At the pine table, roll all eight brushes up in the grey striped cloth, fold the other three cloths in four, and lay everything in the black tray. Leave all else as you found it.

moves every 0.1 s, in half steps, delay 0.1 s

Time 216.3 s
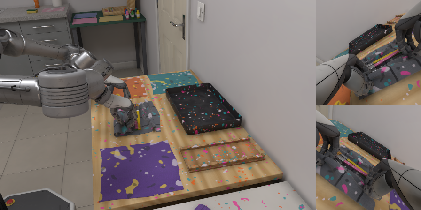C530 R458647478499600508598500522003t518545631i524563634m507566634r489565632e442566386 L449647515501600491402500478009t517459631i524434634m507433634r489434631e383614592

Rt499497501i500502501m500500501r500497500 Lt500495499m500502500r499502500
Rt500507498i500496499m500498499 Lt500495499i499505499m500502500
Rt500508498 Lt500495499i499505499r500502500
Rt500504499i500497499m500499500 Lt500495499m500502500r500502500
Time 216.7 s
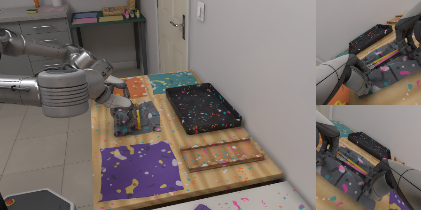C530 R458647478499600508598500522007t517542632i525565635m507565634r489563632e442566386 L449647516501600491402500478005t517457632i524435634m507436634r488436631e383614592

Rt498491502i500503501m500501501r500504500 Lt499497499
Ri500504502 Lt499500500i500502500r500502500
Lt499502501i500501500m500500501
Rm500501501 Lt499503501m500499501
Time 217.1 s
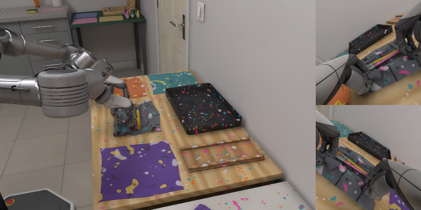C530 R458647478499600508598500522012t517538633i525566635m507565635r489565632e442566386 L449647515501600491402500478003t518456632i524437634m507437634r488438632e383614592

Ri500499500 Lt499507502i501497501m500498501r500501500
Li501498501r500501500
hold
Rt500500501
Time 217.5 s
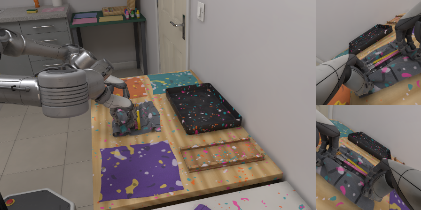C530 R458647478498600508598500522015t516535634i525566636m507566636r489566632e442566386 L449647516501600491402500478010t516462634i525436635m507436635r489440632e383614592

hold
hold
Rt500502500i500496500m500497500r500497500 Lt500497500i499500500m500501500
Rt501505500i500494500m500494500r500494500 Lt501492498i499503499m500503499
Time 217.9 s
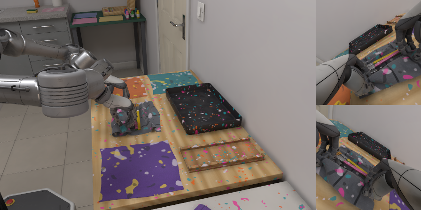C530 R458647478498600508598500522014t516536635i525566636m507566636r489566632e442566386 L449647516502600491402500478012t516464634i525436635m507435635r489440631e383614592

Rt501506500i500494500 Lt501486496i499506498m500504499
Ri500493500m500494500r500494500 Lt501485495i499508498m500504499r500501500
Rt501505500i500493500m500494500r500494500 Lt501488496m500503499
R497500500t501505500i500493499m500494500r500494500 Lt500490496
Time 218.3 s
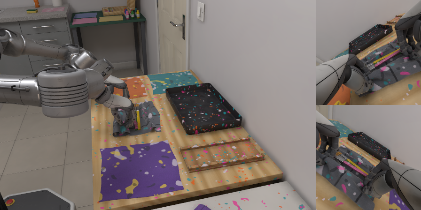C530 R458647478499600509598500522003t517541635i525559636m507560636r489560632e442566386 L449647516501600491402500478001t518456632i524438635m507439634r489440632e383614592

Rt501505500i500494499m500494500r500494499 Lt500491497i499508497m500502499r500501500
Rt501506500m500494500r500495499 Lt500491497
Ri500498499m500498499 Lt500491497
Rt501512496i499495498m500496498 Lt500491497m500502500r500501500
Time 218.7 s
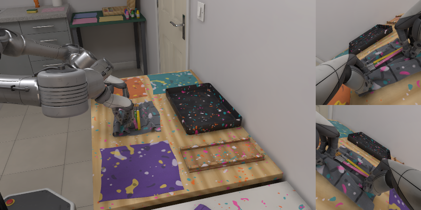C530 R458646478499600509598499522000t517544636i525552635m507553636r489553631e442565386 L449647516502600491402500478000t518454632i524438635m507441633r489442632e383614592

Rt502520493i498491497m499495497 Lt500491497
Rt503523491i497490496m499493497 Lt500491497
Rt503522492 Lt500491496
Rt502521492 Lt500491496i499509497r500501500
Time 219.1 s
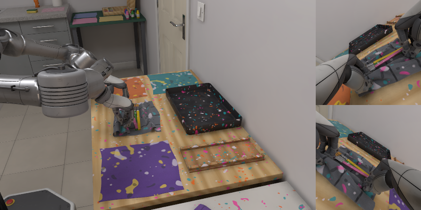C530 R458646478499600509598499522000t518545635i526552635m506552635r489551631e442565386 L449647516502600491402500478000t518454632i524438635m507441634r489442632e383614592

Rt502521492 Lt500491496
Rt502521492 Lt500491497
Rt502521492 Lt500491497
Rt502521492 Lt500491497
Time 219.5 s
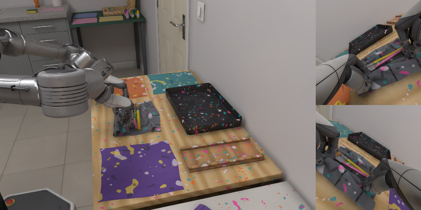C530 R458646478499600509598499522000t518545635i525552635m506551635r489551631e442565386 L449647516502600491402500478000t518454632i524438635m507441634r489443632e383614592

R497500500500500494500t502521492 L499496499500500494500t500491497
R499496499503500489500t502521492 L499492499503500489500t500491497
R499492499503500483500t502521492 L499488499503500483500t500492497
R500490500503500477500t502521492 L500484500505500479500t499497499i500506498m500501500
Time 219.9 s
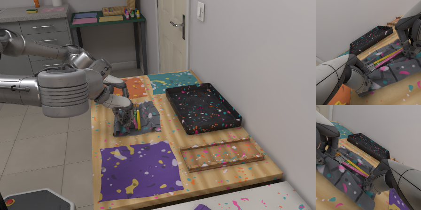C530 R459646478502600510597496522000t518545635i525553635m506551635r489551631e441566386 L449646516506600492403504478000t518453632i524438635m507441634r489443632e382614592

R499488501505500476500t502521492 L500484500505500476500t499500500i500504499m500499500
R499488501505500479500t502521492 L500486500505500476500t499500500
R500490500503500483500t502521492 L500488500503500480500t499499500i499504499
R500492500502500487500t502521492 L499492499503500489500t500498499m500501500
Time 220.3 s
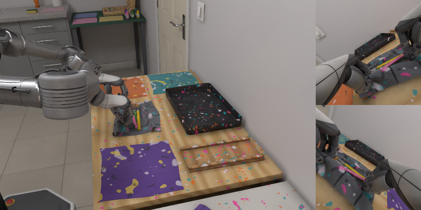C530 R460644478519597513595478521000t518545635i525553635m506551635r489551631e442567386 L450643516523597496405522478000t518455632i525439635m507441634r489443632e380617593

R497496500502500493500t502521492 Lt500496499i499504499
Rt500502499i499499500m500502500r500502500 L499498499500500497500t500496499
Rt500501499i499502500m500504500r500504500 Lt500496499
Lt500496499r500501500
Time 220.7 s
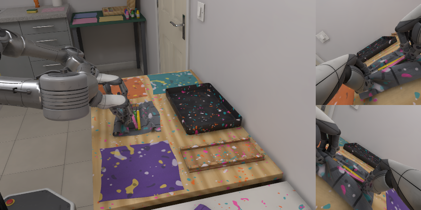C530 R460643478523596514594474521000t517545635i525553635m506551635r489551631e442568386 L451642516527596497406526479000t518455633i524440635m507441634r489443631e380618592

Lt500498499
Ri501502500 Lt500498499
Ri501502500m500499500 Lt500498499
Lt500497499i500503499
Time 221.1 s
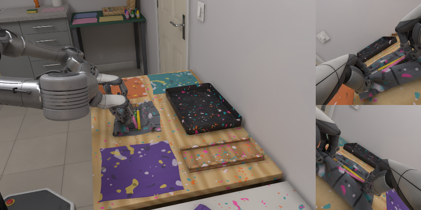C530 R460643478523596514594474521000t517543635i525553635m506555635r489555631e442568387 L451643516527596497406526478000t518455633i524440635m507441634r489444631e380618592

Lt500497499
Rt501503499i501503501m501500500 Lt500497499
Lt500497499
Lt500497499
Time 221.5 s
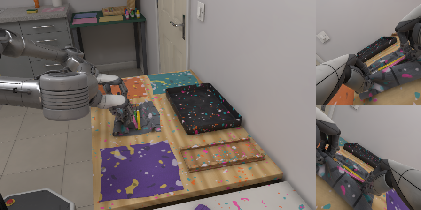C530 R460643478523596514594474521000t517543635i525554636m507554635r489555631e442568387 L451643516527596497406526478000t518455633i525440635m507441634r489444631e380618592

Ri500501500 Lt500497499
Rt501503499m499500500 Lt500497499
Lt500497499
Lt500497499
Lt500497499
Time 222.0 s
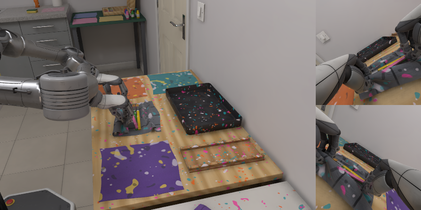C530 R460643478523596514594474521000t517543635i525553635m506555636r489555631e442568387 L451643516527596497406526478000t518455633i525440635m507441634r489444631e380618592

Lt500497499
Lt500497499
Lt500497499
Lt500497499
Lt500497499
Lt500497499
Ri501503500 Lt500497499
Ri501503500 Lt500497499
Lt500497499
Lt500497499
Rt501503499 Lt500497499
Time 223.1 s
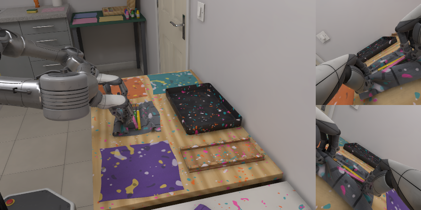C530 R460643478523596514594474521000t517543635i525553635m506555636r489555631e442568387 L451643516527596497406526478000t518455633i525440635m507441634r489444631e380618592

Lt500497499
Lt500497499
Lt500497499
Lt500497499
Lt500497499
Lt500497499
Lt500497499
Lt500497499
Lt500497499
Lt500497499
Lt500497499
Ri501503500 Lt500497499
Ri501503500 Lt500497499
Ri501503500 Lt500497499
Ri501503500 Lt500497499
Ri501504500 Lt500497499
Ri501504500 Lt500497499
Ri501504500 Lt500497499
Ri501503500 Lt500497499
Lt500497499
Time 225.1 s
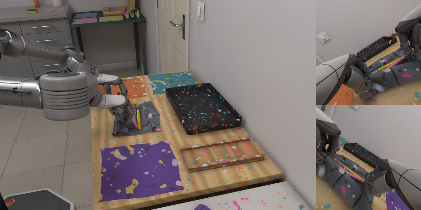C530 R460643478523596514594474521000t517543635i526553635m506555636r489555631e442568387 L451643516527596497406526478000t518455633i525440635m507441634r489444631e380618592

Lt500497499
Lt500497499
Ri500503500 Lt500497499
Lt500497499
Lt500497499
Ri501503500 Lt500497499
Rt501503498i501503500 Lt500497499
Ri501503500 Lt500497499
Ri501503500m500499499 Lt500497499
Rt501505499i500502500 Lt500497499
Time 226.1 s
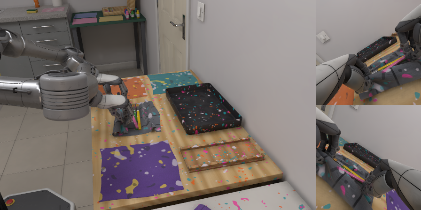C530 R460643478523596514594474521000t517543634i525553635m506554635r489555631e442568387 L451643516527596497406526478000t518455633i525440635m507441634r489444631e380618592

R499496499t501505499i501505501 Lt500497499
R497492500t500502499i501505500m500502500r500502501 Lt500497499
R494488500t500500499i501506500 Lt500497499
R493490498t499494500i501504499m500507501r500506500 Lt500497499
R492496497499500501500t499495500i500505500m500504500r500503500 Lt500497499
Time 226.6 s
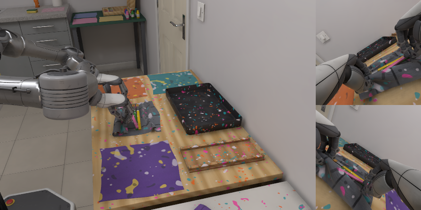C530 R459642478523596514594474521000t517544633i526557635m506556635r489557632e442567386 L451643516527596497406526478000t518455633i525440635m507441634r489444631e380618592

R492498497498500504500t499494501i500506501m500506501r500506500 Lt500497499
R489498497500500506500m500503500r500503500 Lt500497499
R487498495498500507500t499495500i499506500m500506500r500506500 Lt500497499
R486498497498500507500t500499500i499502500m500502500r500502500 Lt500497499
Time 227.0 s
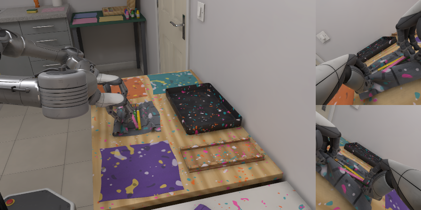C530 R457642477519597513595478522011t516536634i526564636m506563635r489563631e442566386 L451643516527596497406526478000t518455633i525440635m507441634r489444631e380618592

R486498497498500507500t499497500i499504500m500505500r500505500 Lt500497499
R486498497498500510500t500499500i500501500m500502500r500502500 Lt500497499
R487498495498500510500t499496500i500504500m500505500r500505500 Lt500497499
R487498495497500508500t500499500i500501500m500501500r500501500 Lt500497499
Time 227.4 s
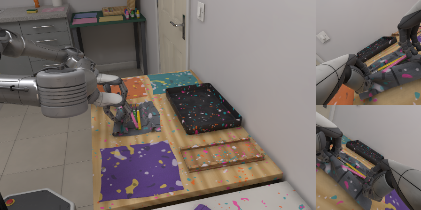C530 R455641477514598512596484522016t516534634i525567636m506567635r489567631e441565386 L451643516527596497406526478000t518455633i525440635m507441634r489444631e380618592

R487498495498500507500t499496500i500504500m500504500r500504500 Lt500497499
R489498497500502506500t500499500i500501500m500501500r500501500 Lt500497499
R492498497498500504500t499496500i500504500m500505500r500505500 Lt500497499
R493500498t499494500i500506500m500507500r500507500 Lt500497499
